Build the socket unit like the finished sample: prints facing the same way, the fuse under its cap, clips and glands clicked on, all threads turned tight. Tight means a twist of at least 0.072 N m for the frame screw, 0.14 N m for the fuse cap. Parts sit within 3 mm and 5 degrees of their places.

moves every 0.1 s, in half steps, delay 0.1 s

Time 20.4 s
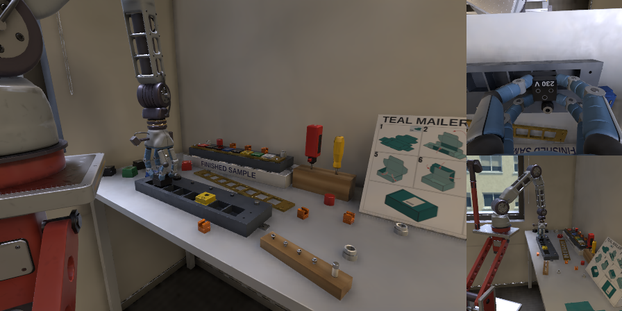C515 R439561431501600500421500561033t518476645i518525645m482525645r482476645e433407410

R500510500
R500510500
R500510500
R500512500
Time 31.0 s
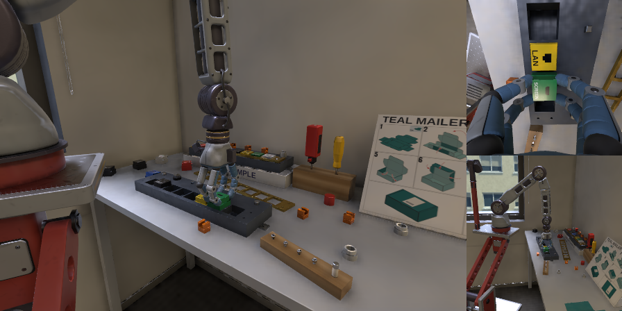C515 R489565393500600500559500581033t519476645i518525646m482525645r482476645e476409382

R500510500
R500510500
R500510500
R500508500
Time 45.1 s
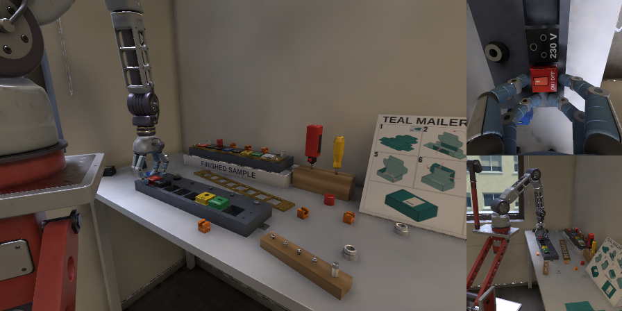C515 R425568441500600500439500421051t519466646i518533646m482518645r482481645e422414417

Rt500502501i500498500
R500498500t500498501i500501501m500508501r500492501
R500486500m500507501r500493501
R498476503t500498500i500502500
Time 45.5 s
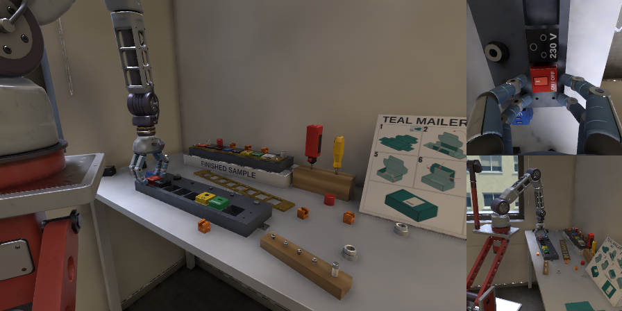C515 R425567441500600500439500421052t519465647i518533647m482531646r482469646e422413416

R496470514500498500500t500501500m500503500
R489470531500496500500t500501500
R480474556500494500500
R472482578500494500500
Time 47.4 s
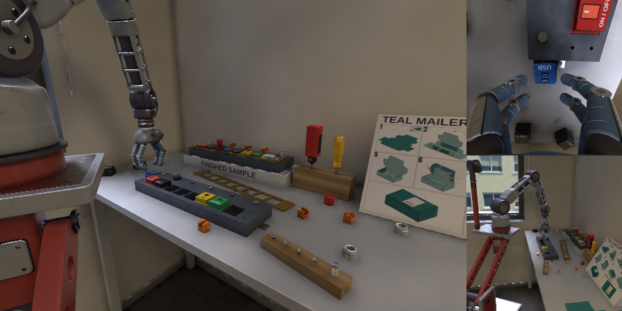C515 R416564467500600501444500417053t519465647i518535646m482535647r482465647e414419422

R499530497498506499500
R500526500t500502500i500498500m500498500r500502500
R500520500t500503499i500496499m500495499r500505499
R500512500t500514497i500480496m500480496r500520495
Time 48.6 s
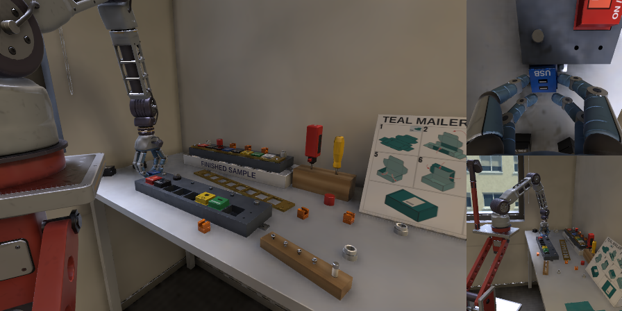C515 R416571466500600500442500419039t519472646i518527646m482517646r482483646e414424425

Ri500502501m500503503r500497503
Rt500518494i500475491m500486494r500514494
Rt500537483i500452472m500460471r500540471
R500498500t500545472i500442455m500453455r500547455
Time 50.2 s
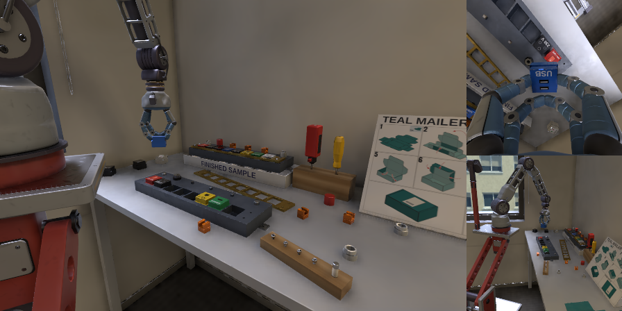C515 R439531443500600501400500491032t519476645i518524646m482505641r482496641e427389390

R582534415498560499500
R574554422498556499500
R562576435498552499500
R548590450498548499500
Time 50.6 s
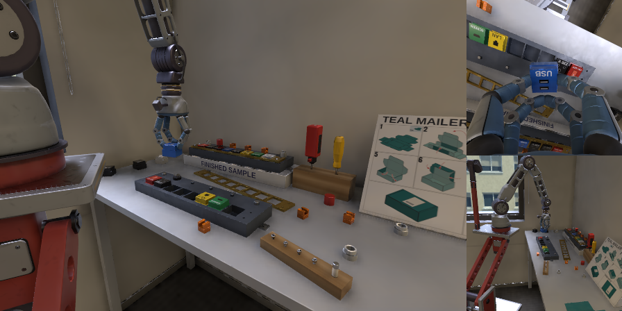C515 R456539425500600501406499534032t519476645i518524646m482505641r482496641e440393390

R530590469498540499500
R515578484498532499500
R506556494501520498500
R501536498501508498500
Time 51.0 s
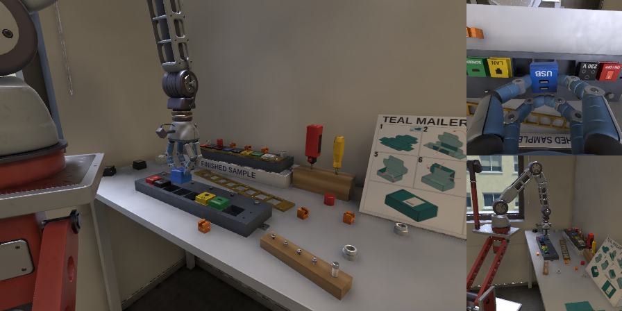C515 R461557419500600500419500559032t519476645i518524646m482505641r482496641e450404399

R499516497500502500500
hold
R500498500
hold
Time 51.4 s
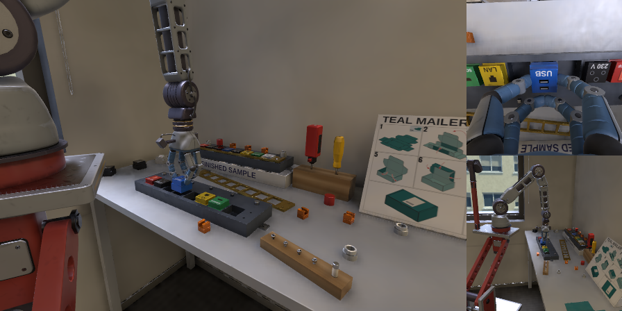C515 R462560419500600500420500561032t519476645i518524646m482505641r482496641e451406401

hold
hold
R500500500
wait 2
R500500500501502498500
R501502498505502496500
R501506498505502496500
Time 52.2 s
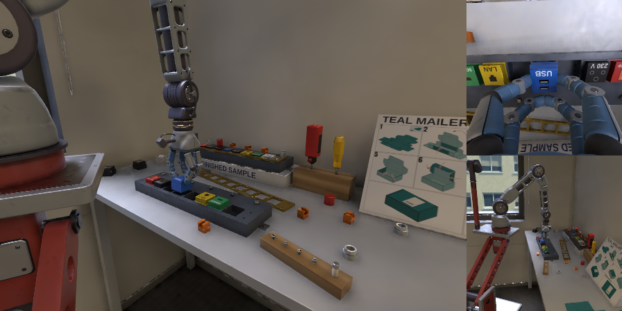C515 R462560419501600501421500561032t519476645i518524646m482505641r482496641e451406401

R501508498504502498500
R498510499
R500510500
R500512500
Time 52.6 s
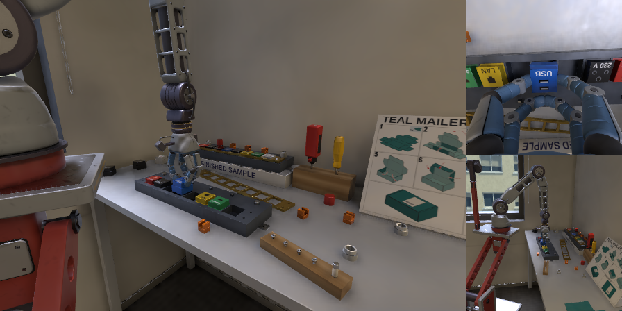C515 R462562419502600503421500562032t519476645i518524646m482505641r482496641e451407402

R500510500
R500510500
R500510500
R500512500
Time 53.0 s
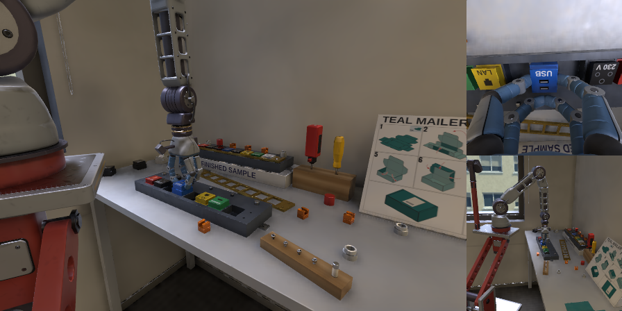C515 R462565419502600503421500562032t519476645i518525646m482505641r482496641e452409403

R500510500
R500510500
R500510500
R500510500t499542475i501441453
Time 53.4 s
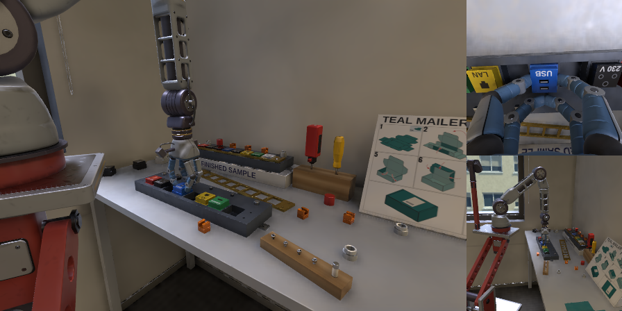C515 R462567419502600503421500562032t519476645i518525646m482505641r482496641e453411405

hold
Ri501442454
hold
hold
Rt500524491i501464483m500475484r500525484
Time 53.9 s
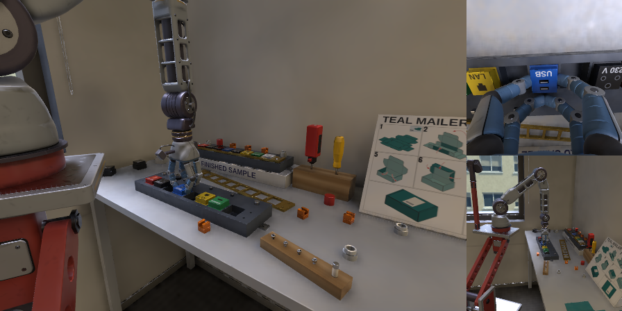C515 R462568419502600503422500562032t518476645i518525646m482505641r482496641e453412405

Rt501500500i500499500m500499500r500501500
Rt500499500i500500501m500499500r500501500
Ri500500501m500500499r500500499
Rt500500499i500501500
Rm500500499r500500499
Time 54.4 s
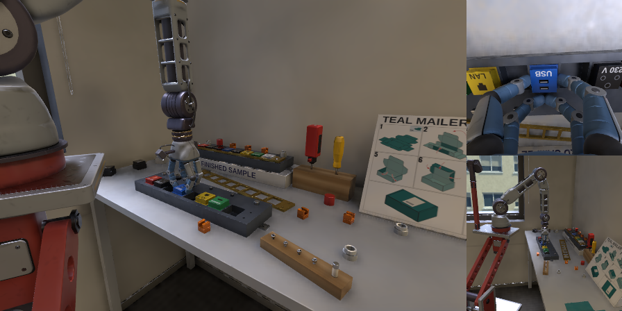C515 R462568419502600503421500562037t518473645i518526646m482507642r482493642e453412405

Rt500496500i500505500m500504500r500496500
Rt500492501i500507501m500513503r500487503
Ri500508501m500518504r500482504
Rt500497501i500509501m500517504r500482504
Ri500504501m500512502r500488502
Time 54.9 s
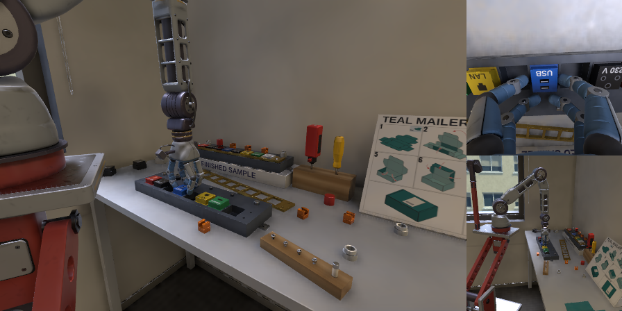C515 R462568419502600503421500562051t518466646i518533646m482521645r482479645e453412405

Rt500502501i500498500r500493501
R500492500499500502500t500497501i500501500m500509501r500490501
R499478502495500504500t500497500i500501500r500489501
R492470512495500504500t500499500i500501500m500505500r500494500
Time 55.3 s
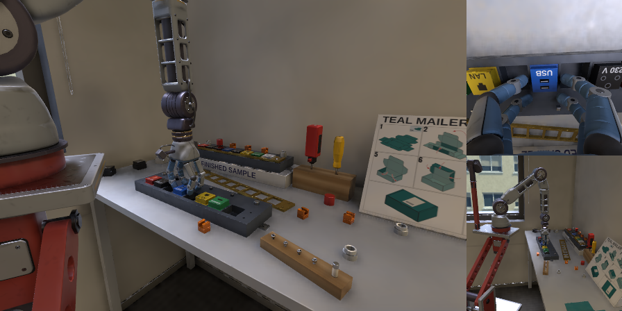C515 R462567419502600502421500562054t518465647i518535647m482532647r482468647e453410404

R478470526r500499500
R459472547
R442476569
R429480585r500501500
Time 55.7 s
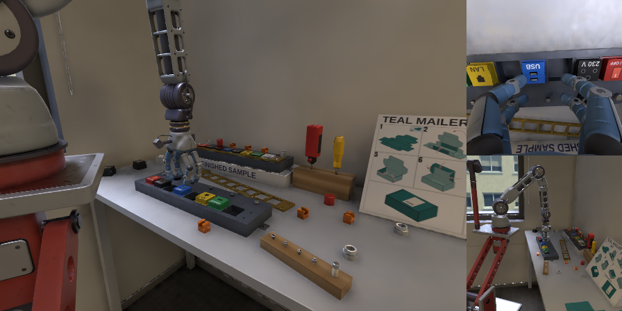C515 R455560426500600501421500562054t518465647i518535647m482535646r482464647e443406405

R425484592
R424490593
R422494592
R422494592
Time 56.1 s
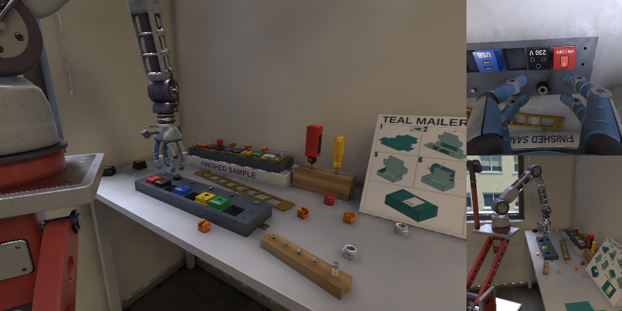C515 R439557446501600500421500562054t518465647i518535647m482535646r482465647e428408411

R422496592
R424498593
R424500593
R424502593
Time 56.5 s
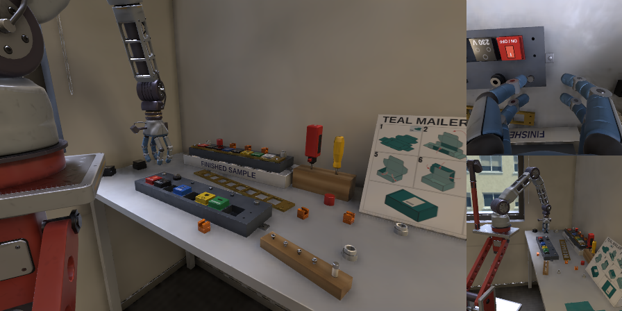C515 R422556466500600500421500562054t518465647i518535647m482535646r482465647e417414418

R422504592
R422504592
R422506592
R426510590
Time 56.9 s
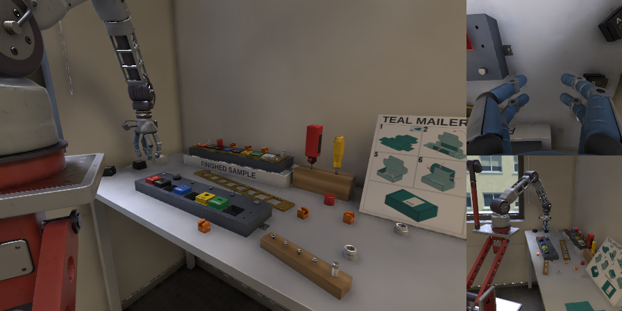C515 R405557485500600500421500562054t518465647i518535647m482535646r482465647e406424425

R429514585
R440516573
R452520557
R470522538
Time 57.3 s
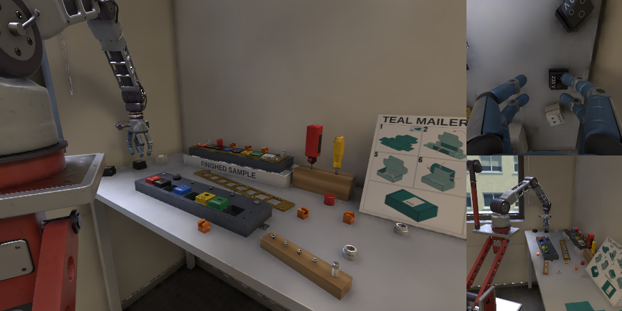C515 R391560502500600500421500562054t518465647i518535647m482535646r482465647e399438431

R486522517
R497514505
R499506502
R500502500499500502500
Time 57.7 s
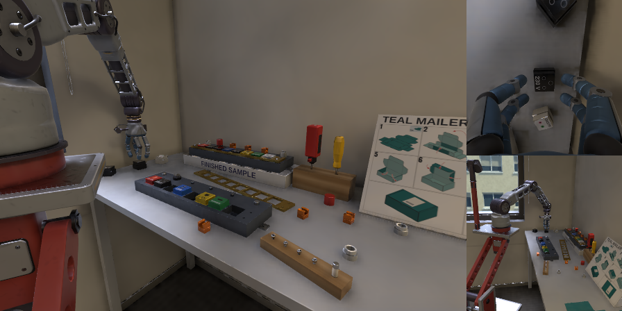C515 R388564506500600501421500562054t518465647i518535647m482535646r482465647e398442432

hold
hold
hold
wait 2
R502512501
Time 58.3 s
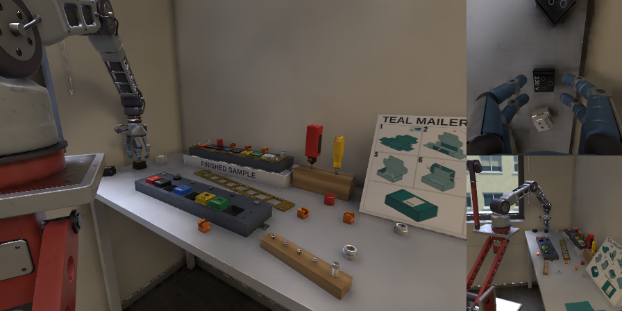C515 R388564506499600500421500562054t518465647i518535647m482535646r482465647e398443432

R502522501503502499500
R501530498
R501526498t500502500i500498500m500498500r500502500
R500520500t500501500
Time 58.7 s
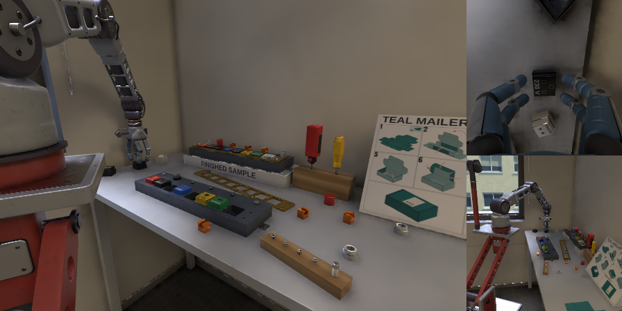C515 R388569506500600501422499563053t518465647i518535647m482535646r482465647e398446433

R500512500t500510498i500486497m500486497r500515497
R500506500t500502500i500499500m500499500r500501500
Rt500503500i500499500m500499500r500501500
R500500500t500504501i500498501m500502501r500498501
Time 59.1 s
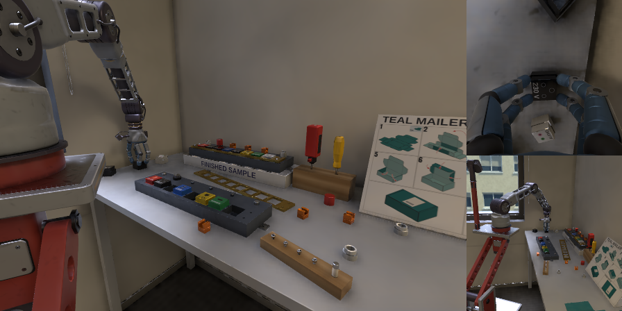C515 R388571506500600501422499563044t518470646i518530646m482530646r482470646e398447434

Rt500505500m500501500
Rt500505500r500499500
Rt500508498i500489498m500489498r500511498
Rt500526489i500464484m500463486r500537485
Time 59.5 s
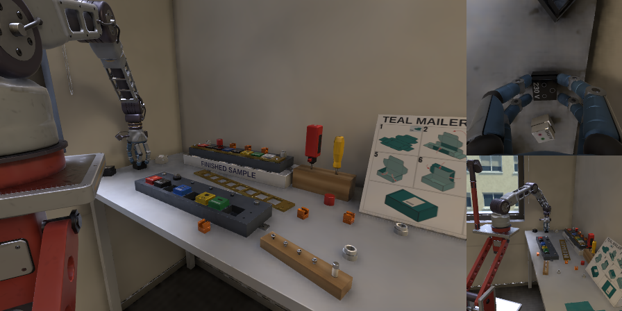C515 R388571506500600501422499563036t518475647i518527647m482528646r482472646e398447434

Rt500540477i500446464m500447467r500553466
Rt500541476i500446463m500449467r500551466
R500496500t500537480i500450468m500452471r500547471
R501482498500502500500t500534482i500452471m500454474r500544475
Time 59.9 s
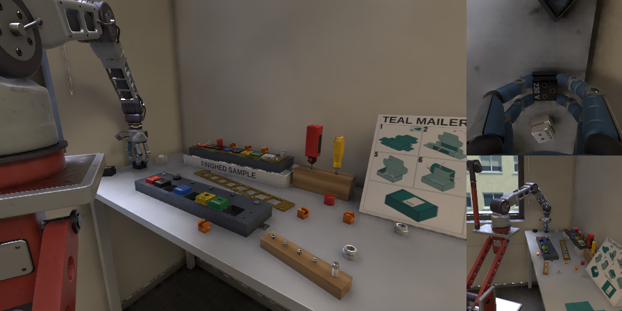C515 R388571506500600501422499563032t518477645i518526646m482526645r482477645e398447434

R503466495500506500500t500533483i500453473m500456476r500542476
R517452478500516500500t500532484i500454474m500457477r500541477
R530442458500526500500i500455475m500457478r500541478
R549444434498536499500t500531485m500458478r500540479
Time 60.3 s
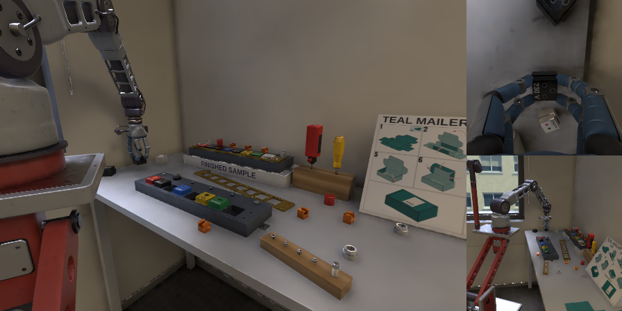C515 R392561501500600502429499571033t518477646i518526646m482526645r482477645e400436430

R560454417498544499500
R566464407500550500500
R569472404500552500500
R571480403497552501500
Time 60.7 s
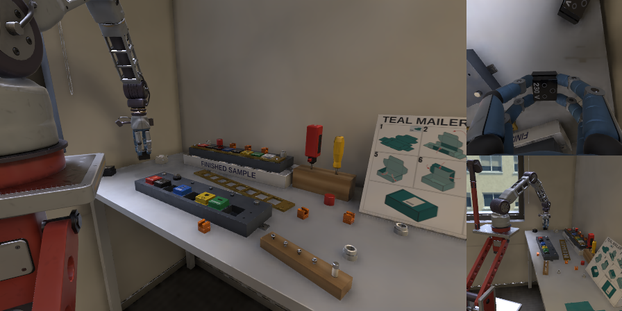C515 R406553482500600502458498591033t518477646i518526646m482526645r482477645e408418421

R571484403497552501500m500459479r500539479
R570490402498554499500
R570494402498556499500r500539480
R571498401498554499500t500530486
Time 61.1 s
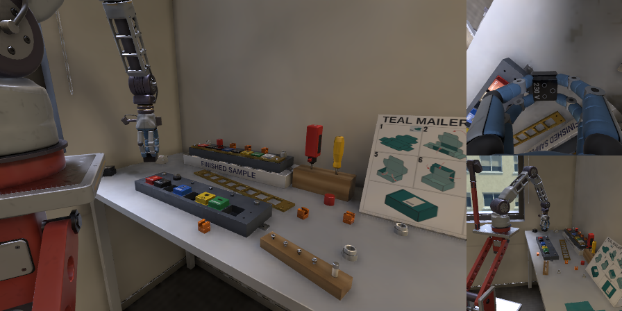C515 R421551461500600501498499600033t518477646i518526646m482526645r482477645e417407412

R571500401498552499500
R570504402498552499500
R571508403500550500500
R567514406500546500500
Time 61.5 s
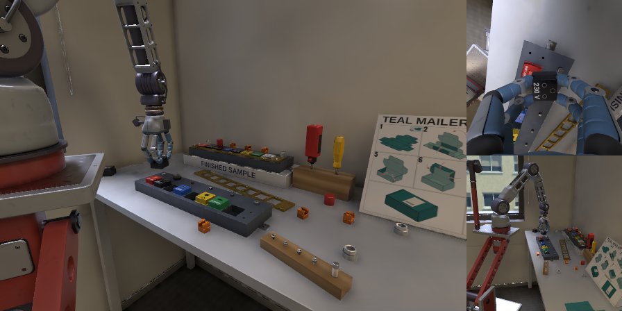C515 R436552440500600501535499594033t518477646i518526646m482526645r482477645e428402405

R563520412498542499500
R552526429498534499500
R539530449498524499500
R520528473500514500500
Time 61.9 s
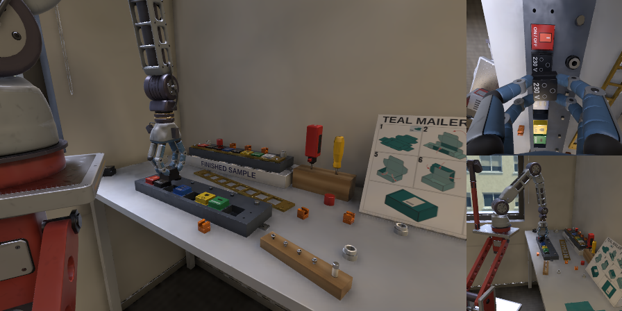C515 R448557425500600501558499581033t518477646i518526646m482526645r482477645e439403403

R508524488500506500500
R502514497
hold
hold
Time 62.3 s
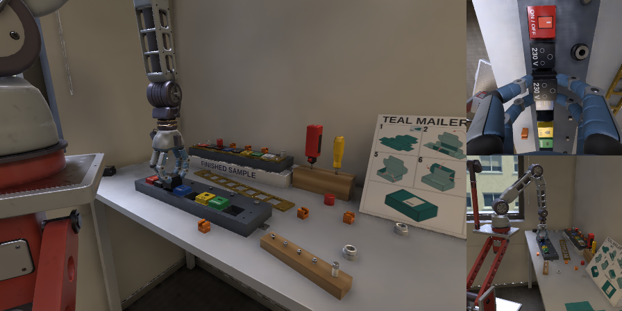C515 R449560423500600501560499580033t518477646i518526646m482526645r482477645e441406405

hold
hold
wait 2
R498500499500502500500
R497502498
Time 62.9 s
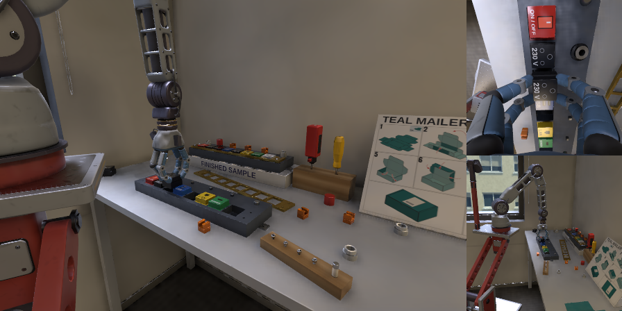C515 R449560423500600501561499579033t518477646i518526646m482526645r482477645e441406405

R497506498
R498510499
R500510500
R500510500
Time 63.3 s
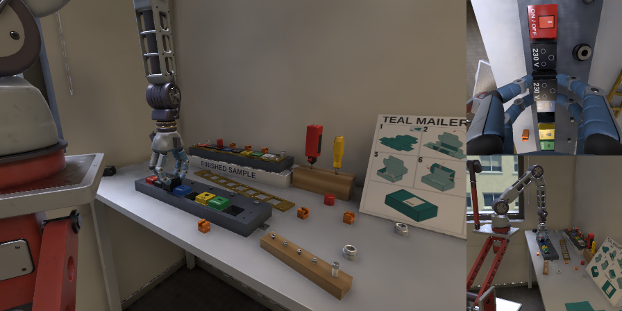C515 R448562423500600500561499579033t518477646i518526646m482526645r482477645e441407406

R500510500
R500510500
R500512500
R500510500
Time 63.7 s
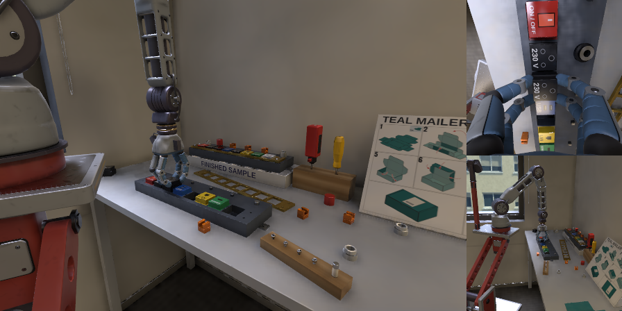C515 R449564423500600500561499579033t518477646i518526646m482526645r482477645e442409408

R500510500
R500510500
R500510500
R500510500
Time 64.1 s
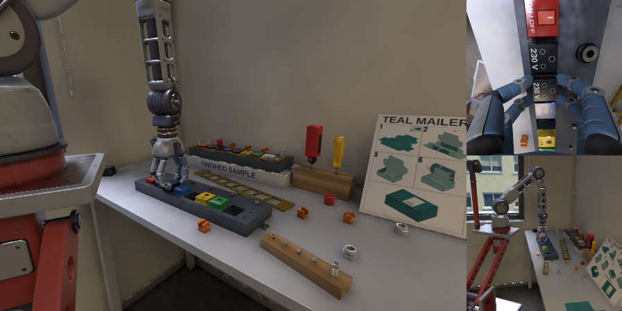C515 R449567423500600500561499579033t518477646i518526646m482526645r482477645e443411409

R500508500
R500504500
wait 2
Rt500516495i500475491m500477493r500521493
Rt500501500i500499500m500499500r500501500
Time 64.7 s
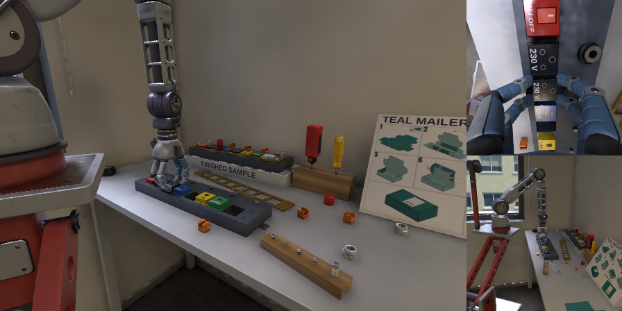C515 R449568423500600501561499579033t518476646i518526646m482526645r482476645e443412410

Rt500499500i500501500m500501500r500499500
hold
Rt500500499
Ri500500499m500500499r500500499
Rt500498500i500502500m500502500r500498500
Rt500498500
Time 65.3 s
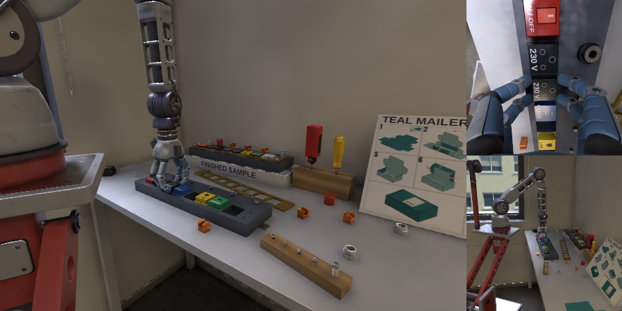C515 R449568423500600501561499579039t518474646i518528646m482528645r482474645e443412410

R499492502t500497500i500503500m500503500r500497500
R499478502t500494500i500505500m500506500r500494500
R488470507500498500500t500494501m500505501r500494501
R471468519500494500500m500503501r500495501
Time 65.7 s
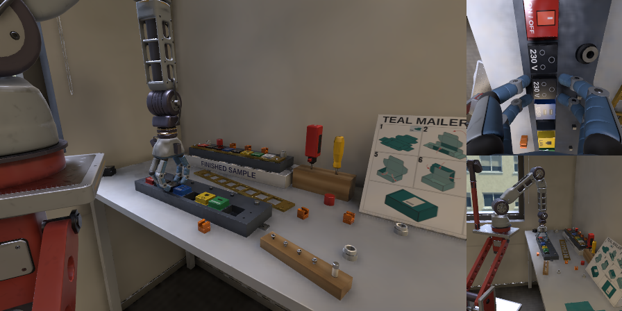C515 R448565423501600501561499579048t518469646i518532646m482533646r482469645e441408408

R446470538500488500500
R424474557499482502500t500499500
R407482568499478502500i500501501
R402486572500476500500
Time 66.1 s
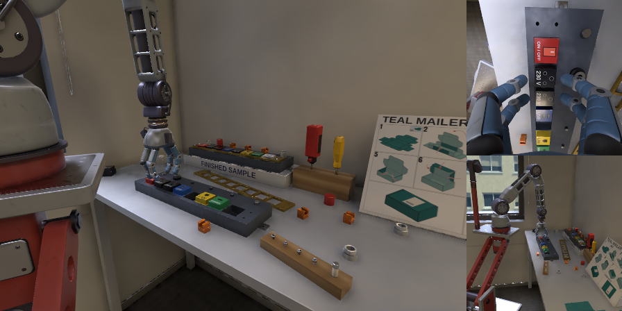C515 R435559433500600500552500585052t518465647i518534646m482535646r482466646e427405409

R399490572502476501500
R399492572502474501500
R399496572500472500500
R399498572500474500500
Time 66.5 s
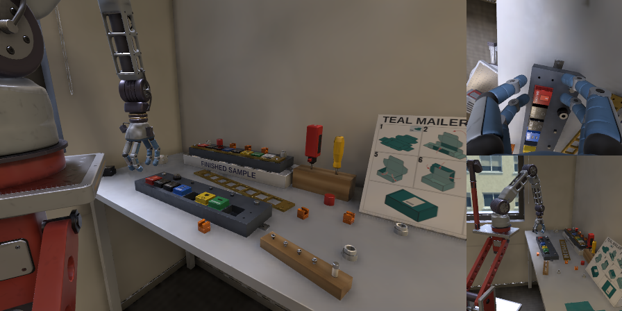C515 R413556448500600500535499594054t518465647i518535647m482535646r482466646e410407413

R401500573501474503500
R399502572501474503500
R399504572502474501500
R399506572502474501500
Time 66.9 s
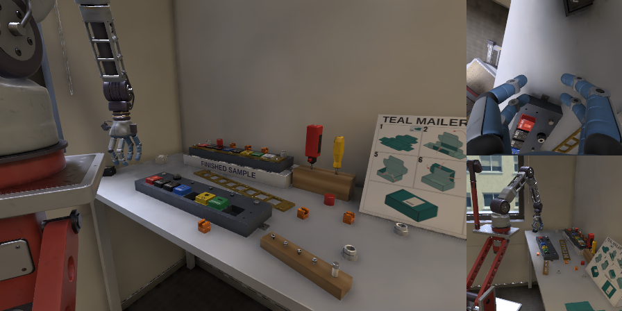C515 R391557463500600500517500599054t518465647i518535647m482535646r482466646e397414417

R403510570500476500500
R407514568500478500500
R420516560502482504500
R439520546506486506500
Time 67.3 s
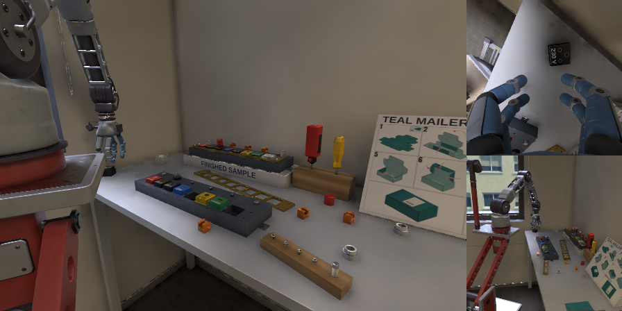C515 R371559478500600500499500600054t518465647i518535647m482535646r482466646e386424421

R458522530506492506500
R480522516502496504500
R494516506
R500508500502498501500
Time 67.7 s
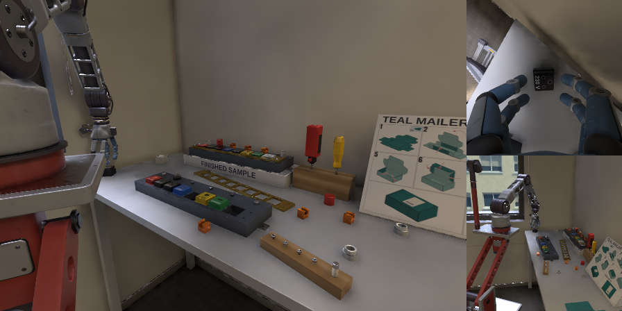C515 R363563483497600502494498600054t518465647i518535647m482535646r482466646e383430424

hold
hold
hold
hold
hold
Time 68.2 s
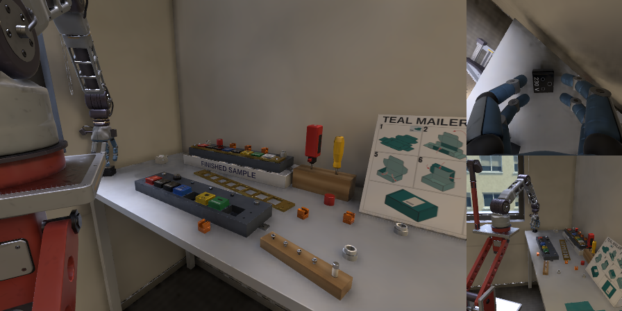C515 R363564483497600503493497600054t518465647i518535647m482535646r482466646e383429424

hold
R501512498500502500500
R501524498
R501530498
R502528501t500502500i500498500m500498500r500502500
